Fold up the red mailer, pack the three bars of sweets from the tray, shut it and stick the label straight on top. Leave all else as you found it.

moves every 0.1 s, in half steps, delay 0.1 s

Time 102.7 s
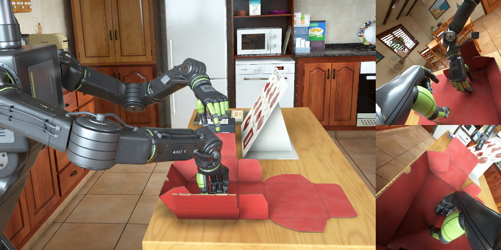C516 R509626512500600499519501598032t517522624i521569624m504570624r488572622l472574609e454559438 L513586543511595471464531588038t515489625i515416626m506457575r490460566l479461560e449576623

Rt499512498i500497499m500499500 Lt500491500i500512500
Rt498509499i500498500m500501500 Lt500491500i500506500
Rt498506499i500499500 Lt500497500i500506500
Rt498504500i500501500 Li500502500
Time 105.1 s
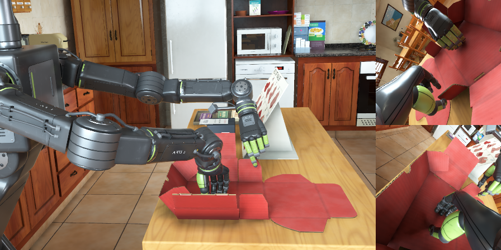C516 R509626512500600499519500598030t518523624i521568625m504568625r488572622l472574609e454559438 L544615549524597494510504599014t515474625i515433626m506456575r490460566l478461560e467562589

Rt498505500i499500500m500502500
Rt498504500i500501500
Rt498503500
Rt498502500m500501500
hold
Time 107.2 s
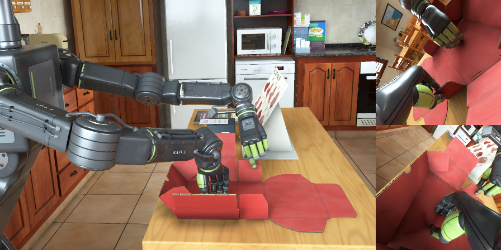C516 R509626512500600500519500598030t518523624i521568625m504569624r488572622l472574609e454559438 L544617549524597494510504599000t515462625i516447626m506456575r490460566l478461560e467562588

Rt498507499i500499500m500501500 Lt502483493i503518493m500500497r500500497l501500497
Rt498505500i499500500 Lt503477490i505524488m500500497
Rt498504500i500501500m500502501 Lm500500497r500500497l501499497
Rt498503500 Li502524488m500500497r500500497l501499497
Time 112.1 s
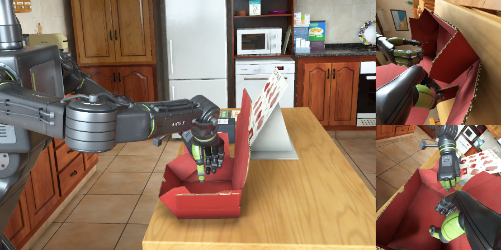C516 R506606513500600500514500599034t515522624i521572626m504572625r488572622l472574609e454550434 L515616552574568498501501600000t515460624i517448626m506455563r490457556l478458551e431589631

hold
hold
hold
R494494500 L499508501
R470474506503500500500 L499516501503500503500
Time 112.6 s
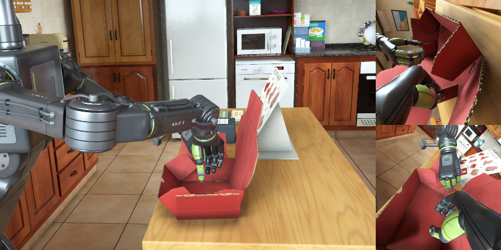C516 R506606513500600500514500599034t515522624i521572626m504572625r488572622l472574609e454549434 L515615552574567498501502600000t515460624i517449626m506455563r490457556l478458551e431589631

R442456514507500499500 L497524503505500506500
R416468524509502497500 L496526504
R398492532510504499500e476488462
R393504535511506500500 L504520504
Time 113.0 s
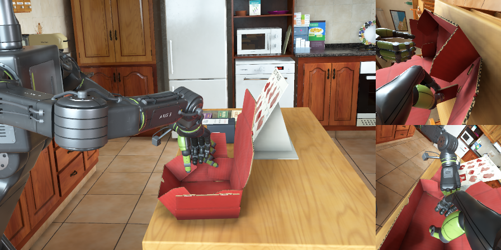C516 R495600516502600504515496599034t515522624i521572626m504572625r488572622l472574609e450547428 L514616552574568499501501600000t514460624i517448626m506455563r490457556l478458551e431589631

R393506535511506500500
R390508535511506500500
R394510533511504500500
R424532524508504500500
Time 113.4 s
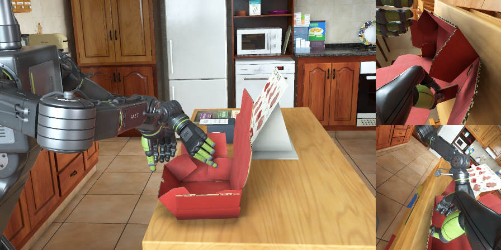C516 R471602524503599512520487597034t515522624i521572626m504572625r488572622l472574609e446546423 L514616552574568499501501600000t514460624i517448626m506455563r490457556l478458551e431589631

R461558514506502500500
R487572507
R501572501
R518556499e501522507
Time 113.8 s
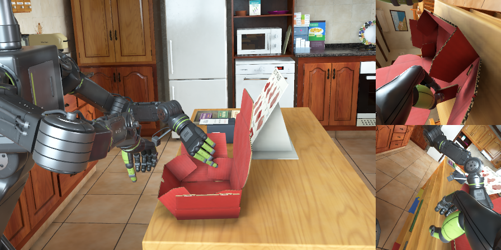C516 R460612528504599517521483596034t515522624i521572626m504572625r488572622l472574609e445556423 L514616552574568499501501600000t514460624i517448626m506455563r490457556l478458551e431589631

R534532498e508502512
R545506499501502499500e512484510
R547492497
R540486498
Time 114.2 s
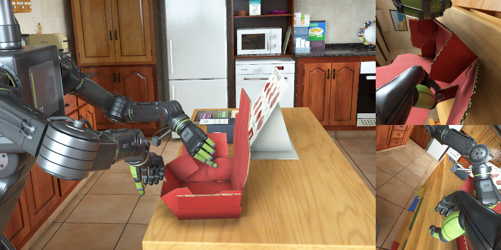C516 R467620528504598517521482596034t515522624i521572626m504572625r488572622l473574609e446557425 L514616552574568499501500600000t515460624i517448626m506455563r490457556l478458551e431589631

R530486500
R521490499
R517494498l499500500 Lt509467482
R518496499 L500514503501498499500
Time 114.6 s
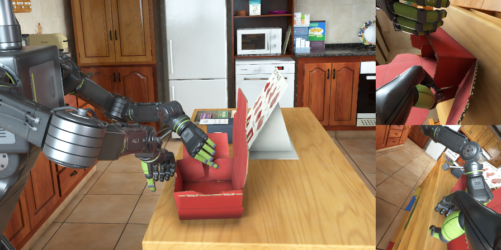C516 R474618528504598517521482596034t515522624i521572626m504572625r488572622l473574609e448553426 L514616552573568499501500600000t515460624i517448626m506455563r490457556l478458551e431589631

R521496499l498500500 L500514503502498493500
R518496499 L498514504502500487500
R513496499 L498514504502500482500
R506496500 L497514503502500479500
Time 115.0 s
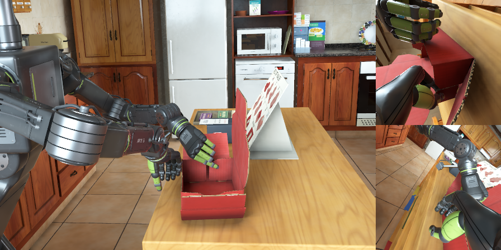C516 R478617527504598517521482596034t515522624i521572626m504572625r488572622l473573609e449553427 L514617552578563499501500600000t515459624i517448626m506455563r490457556l478458551e429590631

L497512503502500479500
R500500500 L497512503502500482500
L499510501502498487500
L500510503502498490500
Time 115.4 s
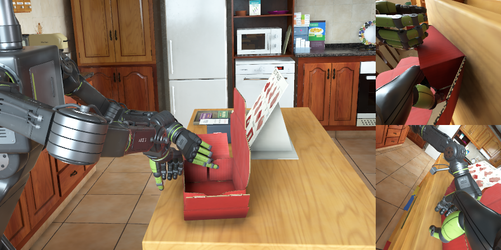C516 R479617527504598517521482596034t515522624i521572626m504572625r488572622l473573609e449553427 L514617552587550499501500600000t515459624i517448626m506455563r490457556l478458551e424594631

L500510503502500490500
L500510503502500490500
Rl499501500 L500510503502498490500
L501510501502498490500
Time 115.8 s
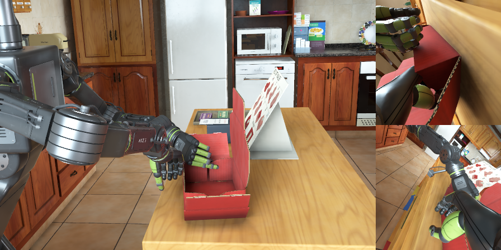C516 R479617527504598517521482596034t515522624i521572626m504572625r488572622l473574609e449553427 L514617552591542499501500600000t515460624i517448626m506455563r490457556l478458551e421597631

L500510503502500490500
L500512503502500490500
L498514504503500489500
hold
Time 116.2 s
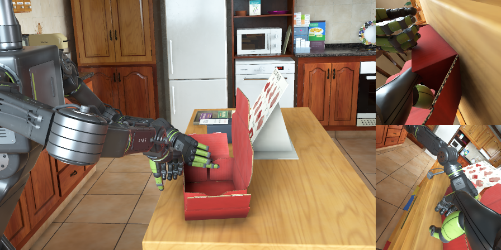C516 R479617527504598517521482596034t515522624i521572626m504572625r488572622l473574609e449553427 L515616552593537499501501600000t516460624i517449626m506455563r490457556l478458551e419598630

hold
Rl498501501 L497516503503498494500
R497498500 L497516503502498493500
R492498494500496500500l498500500 L496516501502498493500
